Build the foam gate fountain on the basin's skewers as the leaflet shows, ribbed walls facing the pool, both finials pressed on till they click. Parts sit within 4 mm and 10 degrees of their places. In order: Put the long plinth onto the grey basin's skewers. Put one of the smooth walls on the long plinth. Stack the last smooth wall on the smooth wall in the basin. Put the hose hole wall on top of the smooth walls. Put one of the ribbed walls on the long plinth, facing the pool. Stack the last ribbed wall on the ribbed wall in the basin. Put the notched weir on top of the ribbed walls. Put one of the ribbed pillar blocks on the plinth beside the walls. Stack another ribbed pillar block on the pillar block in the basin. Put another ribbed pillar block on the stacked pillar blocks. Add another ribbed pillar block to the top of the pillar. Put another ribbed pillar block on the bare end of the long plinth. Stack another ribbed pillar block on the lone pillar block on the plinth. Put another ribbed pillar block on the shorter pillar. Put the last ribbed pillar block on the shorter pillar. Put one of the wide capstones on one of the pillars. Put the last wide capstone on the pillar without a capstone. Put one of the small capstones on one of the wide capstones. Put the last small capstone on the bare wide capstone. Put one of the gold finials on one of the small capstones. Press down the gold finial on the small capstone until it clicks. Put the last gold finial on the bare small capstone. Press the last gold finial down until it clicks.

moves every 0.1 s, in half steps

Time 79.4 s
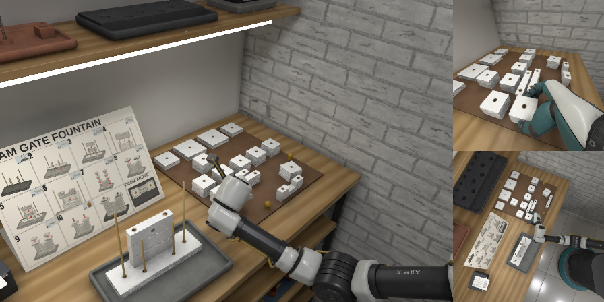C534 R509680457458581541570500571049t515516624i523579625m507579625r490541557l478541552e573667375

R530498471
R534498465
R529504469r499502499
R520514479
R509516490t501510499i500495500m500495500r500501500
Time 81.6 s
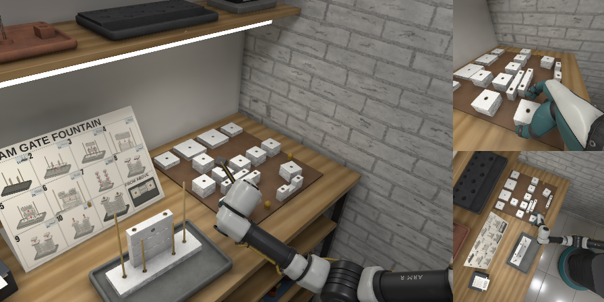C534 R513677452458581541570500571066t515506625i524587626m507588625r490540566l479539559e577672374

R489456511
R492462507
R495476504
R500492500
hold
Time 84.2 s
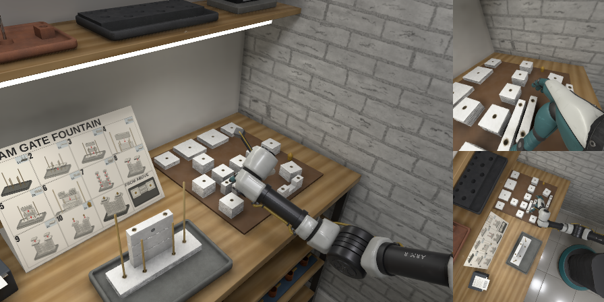C534 R526674480459582540570500571096t515474615i521619616m504619617r488620613l472615594e584663391

Rt500500501i501500500m500501500
Ri500501499
Rm500501499
hold
R501504497
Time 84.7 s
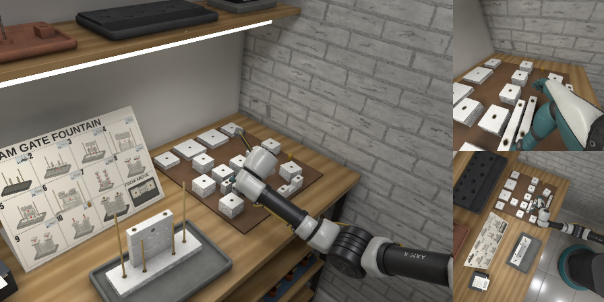C534 R526674480459582540570500571096t515475616i521618616m504619617r488620613l472615594e584663391

R501516497
R501526497
R500528496
R500528496
R501522497
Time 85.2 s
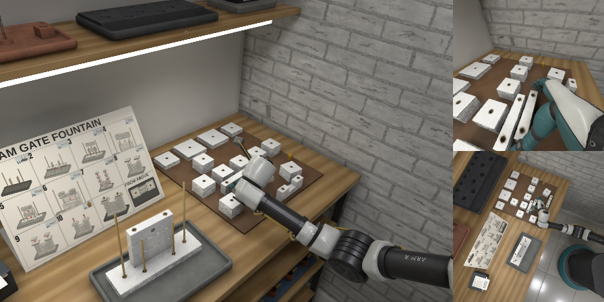C534 R526681480459582540570500571096t515475616i521618616m504619617r488620613l472615594e585665390

R501512497
R501502497
R501498497
hold
Rt500509505i500490507m500490507r500490507l499495504
Rt500506503i501500500m500499500r500495504l499497503
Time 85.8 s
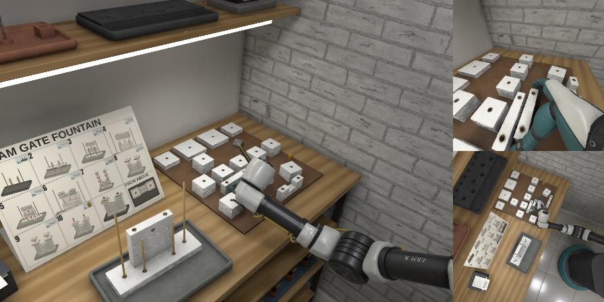C534 R526683480459582540570500571096t515476617i521617618m504617619r488618615l472613596e585665390

Rt500507503i500498501m500499500r500495503l500497502
Rt500499499i500497501m500499500r500494503l500495504
Rt500500499i500493503r500496502l500497502
Rt500502500i500493503m500496502
Ri500496502r500498501l500499501
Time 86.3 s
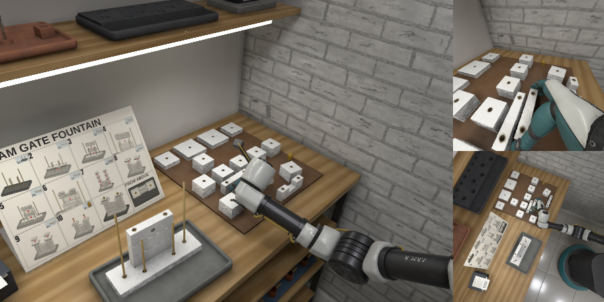C534 R526683480459582540570500571096t515481619i521611621m504613621r488609620l472607601e585665390

hold
Ri499496502m500499501r500498501
Rt500502501m500499501l500499501
R501490497m500499501r500499501l500499501
R501480497t500503501i500495502m500498501r500499500
R501464497r500498500l500499501
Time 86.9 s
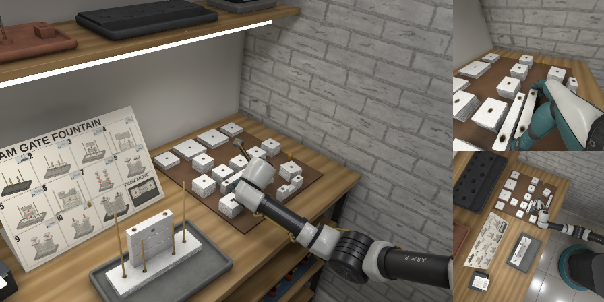C534 R526682480459582540570500571096t515482619i521611621m504611622r488607622l472604602e585665390

R501450497t500503501
R501442497
R503444497
R501456497
R501476497
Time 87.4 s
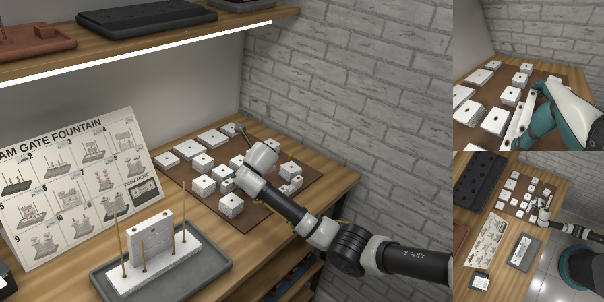C534 R526670480459582540570500571096t515483620i521611621m504611622r488605621l472602603e583661392

hold
hold
R494488474
R485480450
R475474426
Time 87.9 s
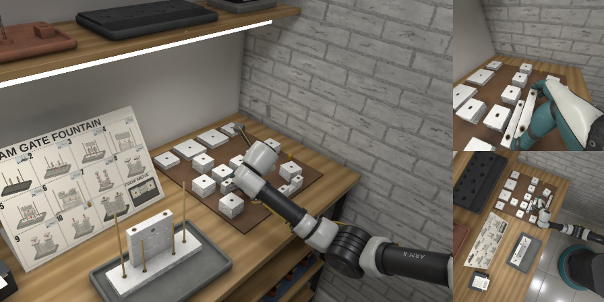C534 R525668476459582540570500571096t515483620i521611621m504611622r488605621l472602603e582662390

R472472417
R475474420
R481478436
R490488463
hold
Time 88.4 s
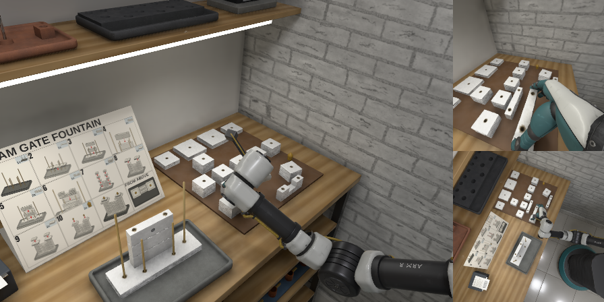C534 R519663459459582540570500571096t515483620i521611621m504611622r488605621l472602603e577666382

hold
hold
R501492497
R501482497e501486502
R501466497e502468499
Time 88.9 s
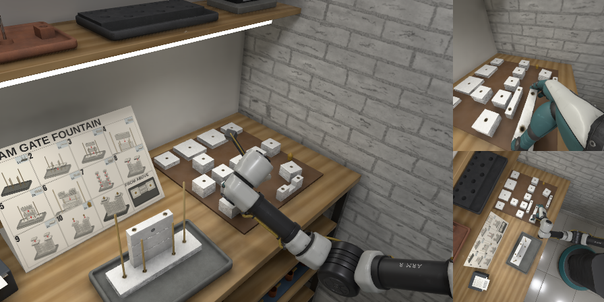C534 R519662459459582540570500571096t515483620i521611621m504611622r488605621l472602603e577665382

R501458497e503456497
R503468497e503462497
Re503482497
R499500498
hold
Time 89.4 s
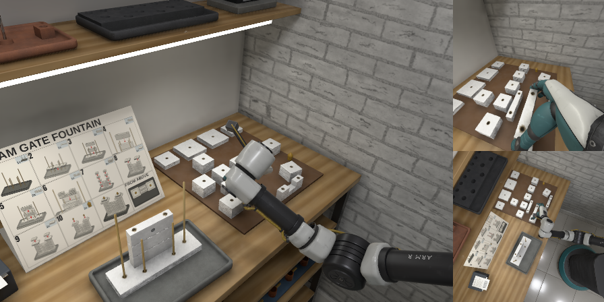C534 R519657459460582540570500571096t515483620i521611621m504611622r488605621l472602603e577658381

hold
hold
hold
Rt499502501m500498501 B503507499
B509520497
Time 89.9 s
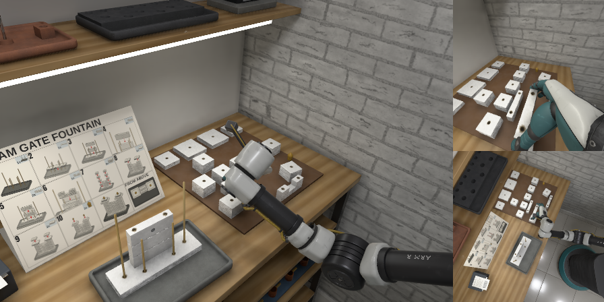C534 R519657459459582540570500571096t515483620i521611621m504611623r488605621l472602603e577659380

B516534494
B521544492
B524550491
B524550491
B521544492
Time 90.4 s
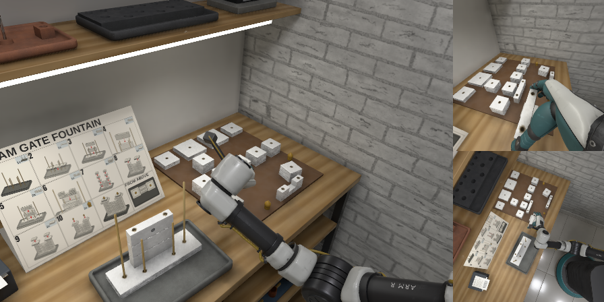C534 R506656442461582541572500569096t515482620i521611621m504610623r488605621l472602603e562658363

B515532494
B508517497
hold
hold
hold
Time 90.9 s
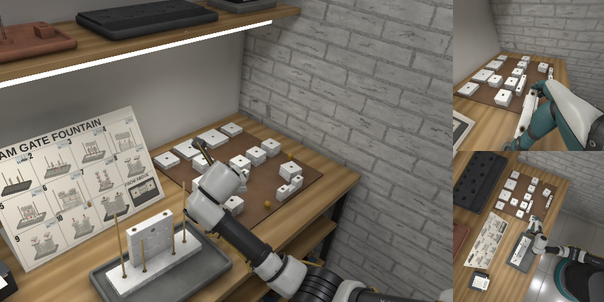C534 R502657438461582542573500568096t515482620i521611621m504610623r488605621l472602603e557659358

R498496494
hold
hold
hold
hold
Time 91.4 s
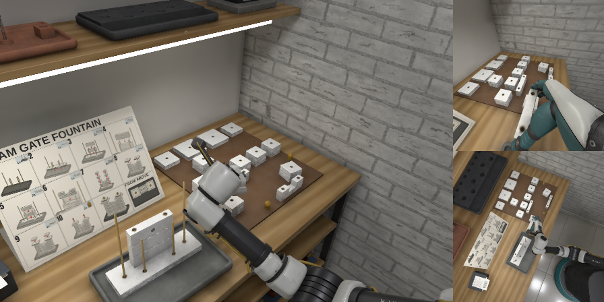C534 R501657437461582542573500568096t515482620i521611621m504610623r488605621l472602603e556659357

R500486468500498500500
R498474434499496498500
R487462406
R476458400501500497500
R454458400
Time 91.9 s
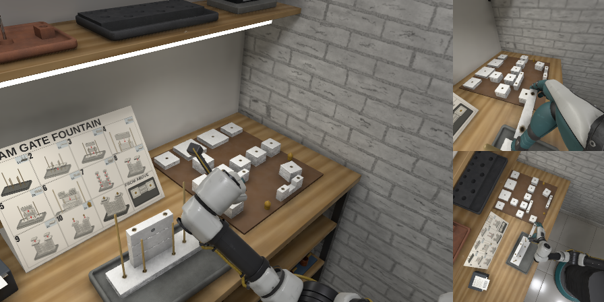C534 R500651421461582541572499569096t515482620i521611621m504610623r488605621l472602603e552661348

R437462404499504498500
R421468415499506498500t501503500i499496501
R412474423501508497500
R407486438502506499500t500504501i499496502m500497501r500499500
R411496453503504501500
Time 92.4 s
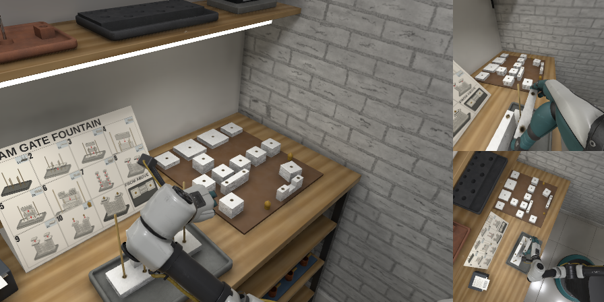C534 R480644401465583543576497565096t516483619i521611621m504610623r488605621l472602603e534651331

R428504470503502501500
R451504485
R476500492
hold
Rt499503501i500494503
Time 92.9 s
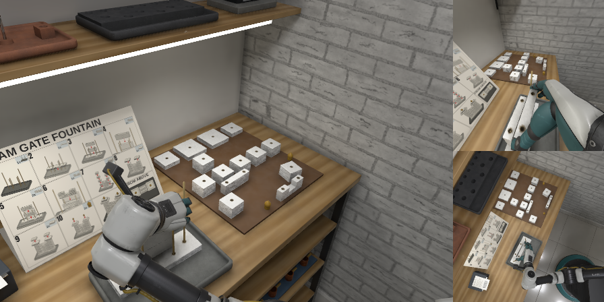C534 R468645397465582545576497565096t515483620i521611622m504610623r488604621l472602603e529644327

hold
R501498497
hold
hold
hold
R504500499
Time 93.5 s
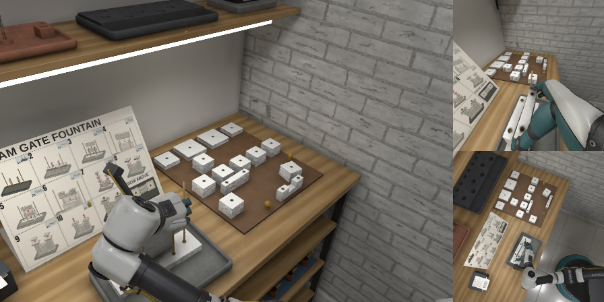C534 R468646396465582545576497565096t515483620i521611622m504610624r488604621l472602603e529644327

R504508499503500501500
R504516499
R501518497503502501500
R501518497
R501520497
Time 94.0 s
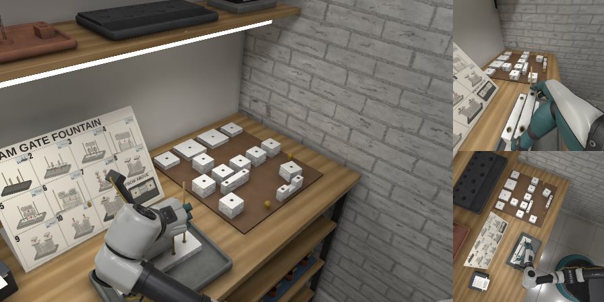C534 R469650397465582546577497564096t515483620i521611622m504610624r488604621l472602603e531647327

R501528497
R501540497
R501554497
R502562499
R502566499
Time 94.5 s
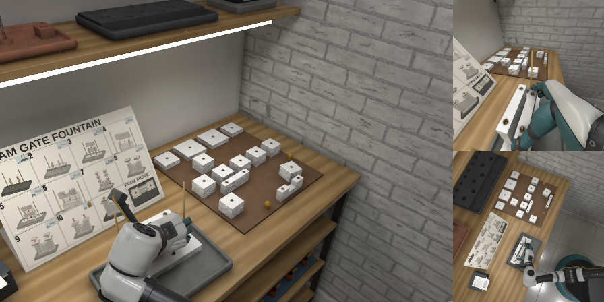C534 R469662397465581546577497564096t515483620i521611622m504610624r488604621l472602603e533652326

R501566497
R501560497
R501546497
R503528497
R501510497
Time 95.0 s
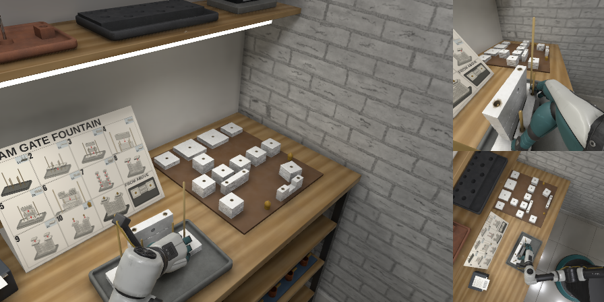C534 R469677397465582546577497564096t515483620i521611622m504610624r488604621l472602603e536656325

hold
hold
Rt500503501i500495502m500499500l499500500
Rt500501500i500498501l499500500
Rt500499499i500501499m500501499r500501500l500501499
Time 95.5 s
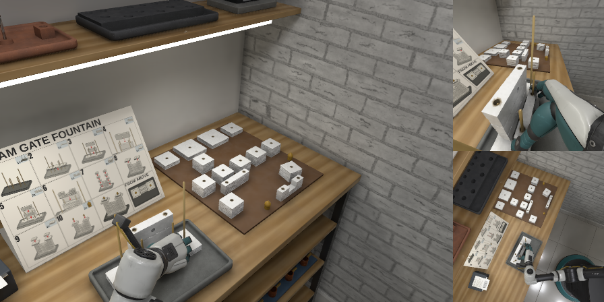C534 R469677397465581546577496564096t515482620i521611622m504610623r488604621l472601604e536656325

Rt499497498i500504498m500503498r500504500l500504498
R501498497t503495498i500506497m500505497r500506499l500506496
Rt501489493i500513490m500511493r500512493l500516488
Rt500492495m500509494
Rt496497498i500507494r500507495
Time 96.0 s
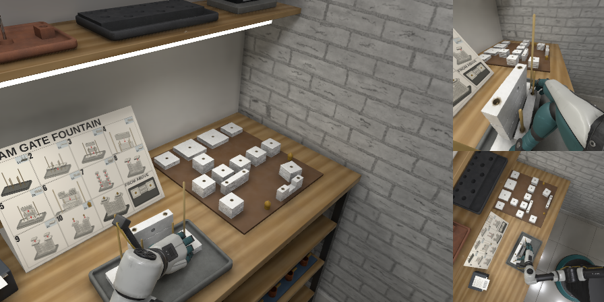C534 R469677397465582546577497564096t516472614i521622615m504620617r488616616l473612596e536656325

Rt499501500i500499500r500506496l499506495
hold
R505492496t501502501i500495503m500498502r500501500l499501499
R519476482t500503502m500499501r500499501
R536458471499498498500t500502501m500498501
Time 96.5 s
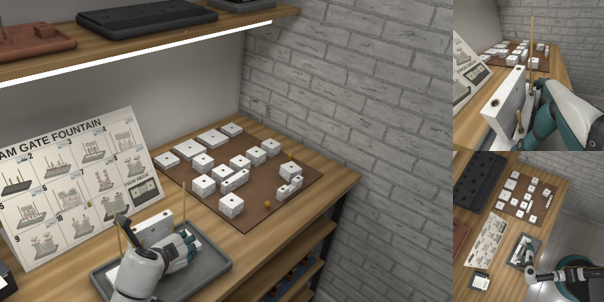C534 R469676396465582546577497564096t515473615i521620615m504621617r488621613l472617593e537658324

R561448487496498495500t500503501i500499500
R582448517491498495500t500499499i500501500
R592460554489496494500t500502501i500499501
R586476576488494492500t500499499i500500501
R580488593491494493500t500499500
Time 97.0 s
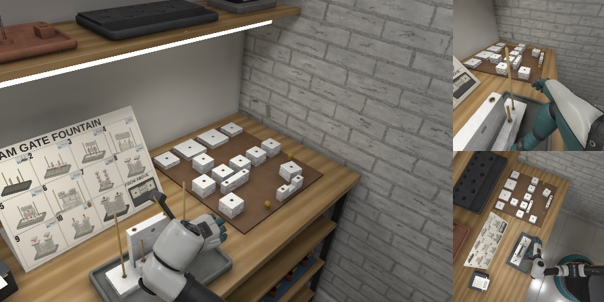C534 R489666403467586539574498567096t515476616i521619617m504619617r488620614l471616593e546664332

R573492598493496494500
R565498599499496496500i500500499
R557502602503496501500
R549508608504496505500
R543510610507498506500
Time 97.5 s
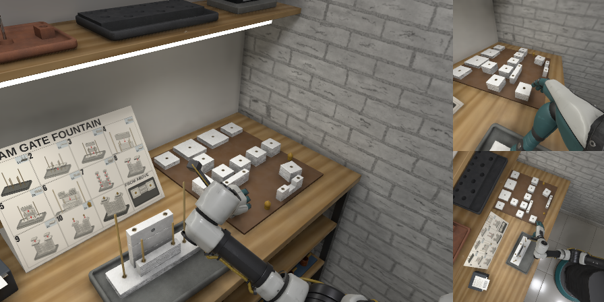C534 R504667430466587536571499570096t515475616i521619616m504619617r488620614l471616593e559664353

R537512612507498508500
R533514612509498507500
R531512612510498509500
R530512611508498510500
R532512610509498512500
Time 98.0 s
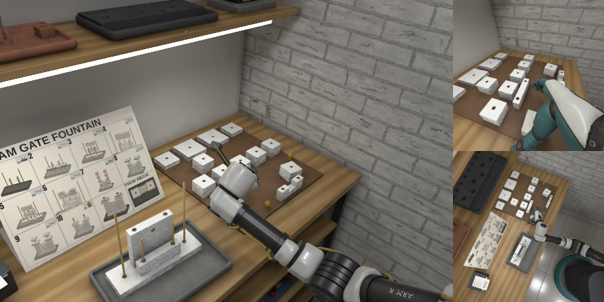C534 R512671460460582540570499572096t515475616i521619616m504619617r488620614l471616593e568657368

R531512606509498512500
R525510587508498510500
R520504563507498508500
R510500531
hold
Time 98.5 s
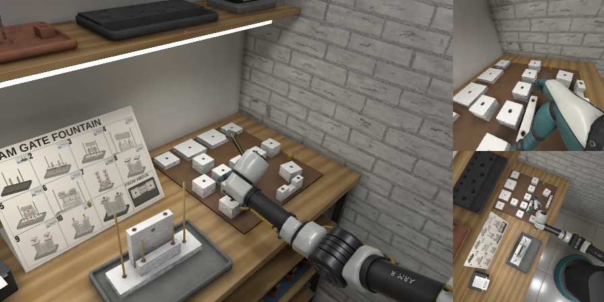C534 R517674481453577543568500573096t515475616i521619616m504619617r488620614l471616593e567647374

hold
hold
hold
hold
R502508495
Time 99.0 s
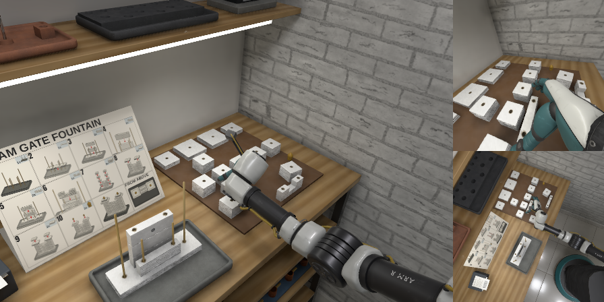C534 R517674481453577544568500573096t515475616i521619616m504619617r488620614l471616593e567647374

R502522495
R501530497
R501528497
R500522496
R502518495
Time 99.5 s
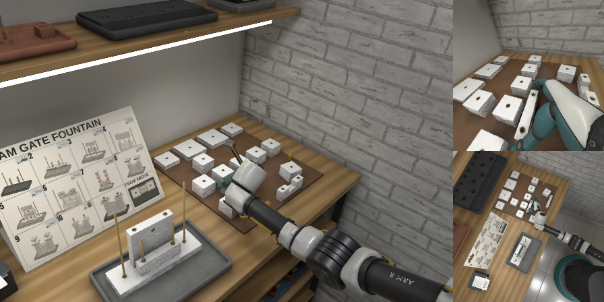C534 R517682481453577544568500573096t515475616i521619616m504619617r488620614l471616593e566648373

R502506495
hold
R503496497
Rt500502502i500495504m500495504r500494504l500495504
Rt500509505m500496502r500495503l500496504
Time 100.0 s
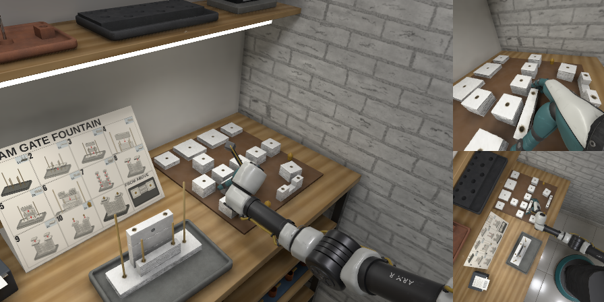C534 R517683481453577544568500573096t515476617i521617618m504617619r488617616l471614595e566648373

Rt500506502i500499500m500499500r500495503l500496503
Rt501500500i500495503m500496503r500496503l501495504
Rt500497499i500499500r500496503
Rt500495497i500501499r500496503l500496503
Rt500498499i500499501m500499500
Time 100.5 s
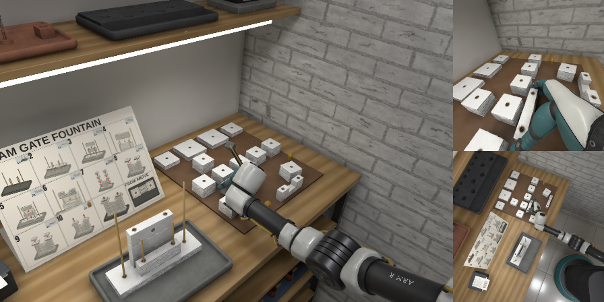C534 R517683481453577544568500573096t515477617i521615619m504612622r488611620l472607600e566648373

Rt500505501i500496502m500499499
Rt500503502i500497502m500497502
Rt500504502i500496502
Rt500499500i499500500m500501500r500498500l500499501
Rt500504501i500498500m500501498
Rt500505501
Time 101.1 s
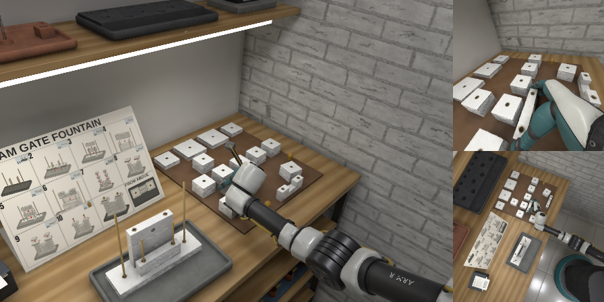C534 R517683481453577544568500573096t515480619i521611621m504611622r488608621l472606601e566648373

Rt500506502i500495502m500498501r500498501l500498501
hold
Ri500494503m500497501
R500494496
R500484496
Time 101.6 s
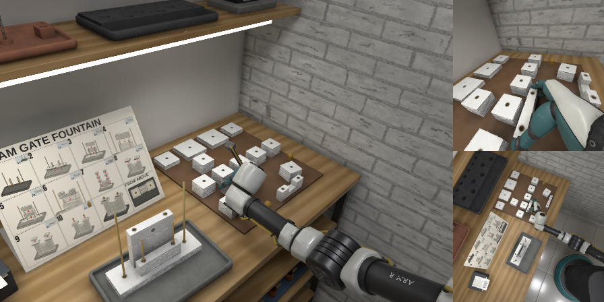C534 R517683481453577544568500573096t515483620i522611621m504611623r488606622l472601604e566648373

R502470495t499502500
R503454497
R503446497
R501442497
R503446497
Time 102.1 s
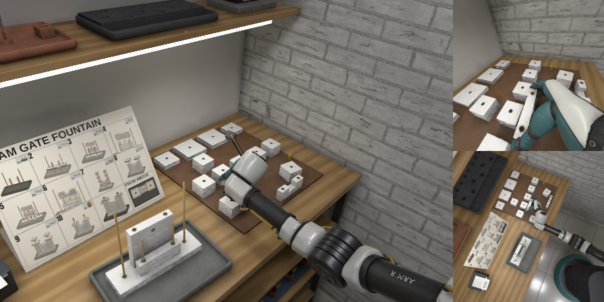C534 R517674481453577544568500573096t515483619i522611621m504610623r488606622l472601604e567647374

R501466497
hold
hold
hold
R502494495
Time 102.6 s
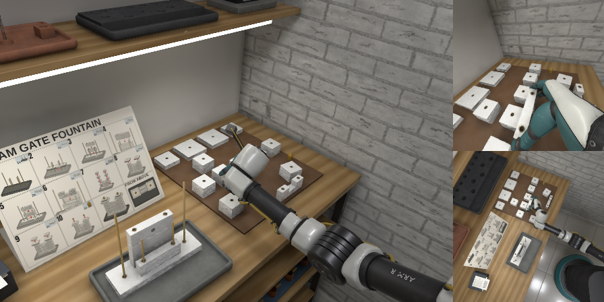C534 R517669481453577544568500573096t515483619i522611621m504610623r488606622l472601604e567646375

hold
R493486483
R476470462502500499500
R458452437504500499500
R447440420504498499500
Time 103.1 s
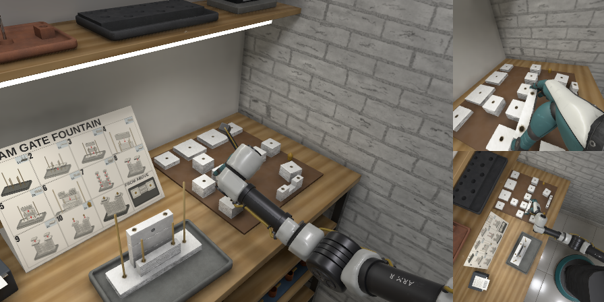C534 R511663472454576545568499573096t515483619i522611621m504610623r488606622l472602604e566649373

R439436410504498499500
R438434406506498498500
R436434409506500498500
R435434410503500497500
R431436411503502497500
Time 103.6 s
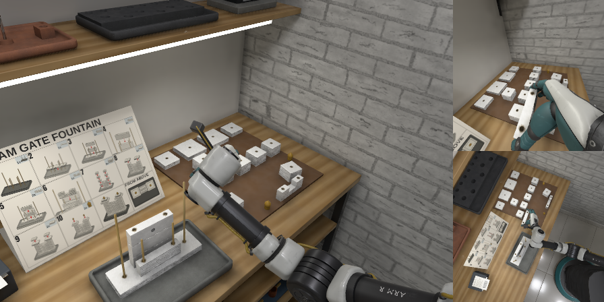C534 R495647449455576547568494573096t515483619i522611621m504610623r488606622l472602604e555652363

R430436409505502496500
R430436409505502496500
R432436409504502494500
R434440408504504494500
R434444408505504496500t501502501i499495502
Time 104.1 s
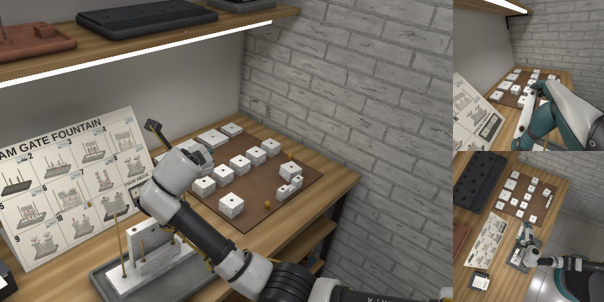C534 R479634428460576551569489571096t515483619i522611621m504610623r488606622l472602603e537644347

R437448404505502496500
R441454399503504497500
R456480399500506500500
R475518404495508504500
R497560426492508507500
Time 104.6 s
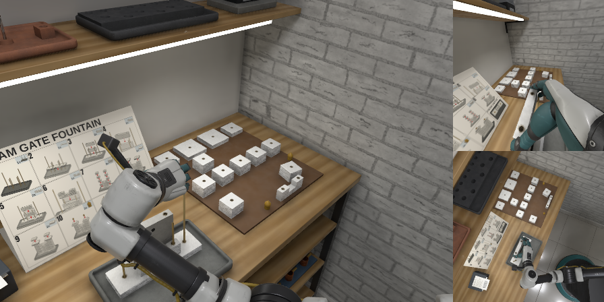C534 R467629401463576554573488567096t516482619i521611622m504610623r488606622l472602603e527638331

R508582454490508513500
R513580478492506512500
R511562489493504509500t499503501
R506538493494502507500
R502514495
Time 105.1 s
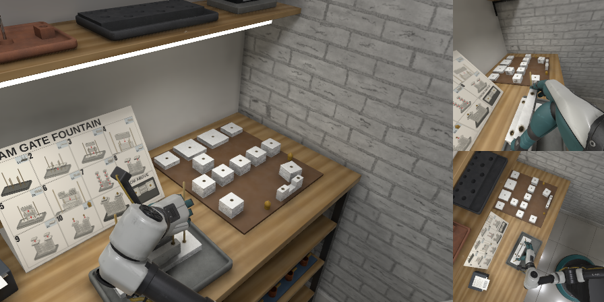C534 R469646397459576550577499564096t515482620i521611622m504610623r488606622l472603603e531649326

hold
R501496497
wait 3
R501500497t500505501i500496501
R503510497502498499500
R503518497
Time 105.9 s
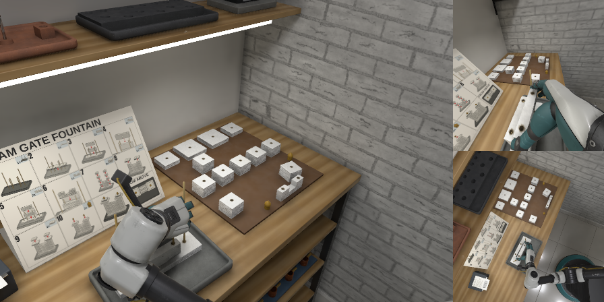C534 R469648397459576550576498565096t516484620i521611621m504611622r488606622l472603603e532650326

R501522497
R501524497
R501530497
R501542497
R502560499
